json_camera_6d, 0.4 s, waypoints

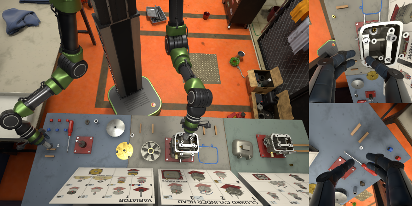R -559 203 924, -4 41 91, -74 -63 24, 25, tips 0 -22 145, 12 20 147, -12 20 147. L 149 133 854, -4 40 91, -22 89 -40, 21, tips 0 19 145, 12 -19 147, -12 -19 146. Base. Camera 1080, 4 -41 -91
{"right": {"position": [-0.559, 0.203, 0.924], "rotation": [-0.670, 0.666, -0.327, -0.741, -0.625, 0.244], "gripper": 0.025, "thumb": [0.000, -0.022, 0.145], "index": [0.012, 0.020, 0.147], "middle": [-0.012, 0.020, 0.147]}, "left": {"position": [0.149, 0.133, 0.854], "rotation": [0.974, 0.217, -0.056, -0.221, 0.889, -0.402], "gripper": 0.021, "thumb": [0.000, 0.019, 0.145], "index": [0.012, -0.019, 0.147], "middle": [-0.012, -0.019, 0.146]}, "base": [0.000, 0.000, 0.000]}

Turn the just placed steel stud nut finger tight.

{"right": {"position": [-0.560, 0.204, 0.924], "rotation": [-0.670, 0.667, -0.326, -0.741, -0.625, 0.245], "gripper": 0.026, "thumb": [0.000, -0.022, 0.146], "index": [0.012, 0.021, 0.147], "middle": [-0.012, 0.021, 0.147]}, "left": {"position": [0.136, 0.134, 0.851], "rotation": [0.974, 0.220, -0.057, -0.224, 0.888, -0.402], "gripper": 0.027, "thumb": [0.000, 0.025, 0.146], "index": [0.012, -0.020, 0.146], "middle": [-0.012, -0.019, 0.146]}, "base": [0.000, 0.000, -0.001]}
